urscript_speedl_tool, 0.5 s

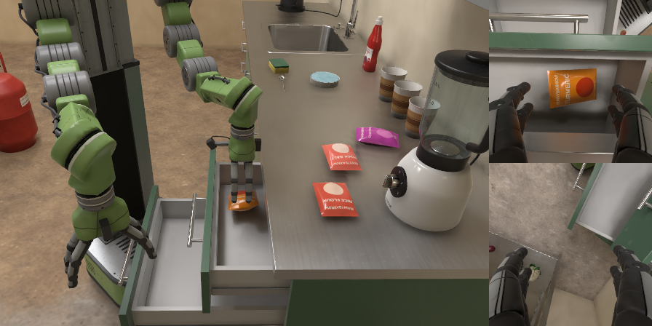R -235 581 499, 0 100 0, 88 0 48, 126, tips 18 -74 147, 18 74 147, -18 74 147, -18 -74 147. L 12 641 835, 0 100 0, -3 1 100, 125, tips 18 72 147, 18 -70 146, -18 -70 146, -18 71 146. Camera 1515, 2 57 82, 100 -3 0

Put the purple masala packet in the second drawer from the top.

speedl(in_tool([0.000, 0.000, 0.000, 0.00, 0.00, 0.00]), a=5) # right
rq_move(0) # right
set_thumb([0.000, 0.000, 0.000]) # right
set_index([0.000, 0.000, 0.000]) # right
set_middle([0.000, 0.000, 0.000]) # right
set_ring([0.000, 0.000, 0.000]) # right
speedl(in_tool([0.001, 0.002, -0.028, 0.00, 0.00, 0.00]), a=5) # left
rq_move(0) # left
set_thumb([0.000, 0.024, -0.013]) # left
set_index([0.000, -0.027, -0.010]) # left
set_middle([0.000, -0.025, -0.010]) # left
set_ring([0.000, 0.026, -0.011]) # left
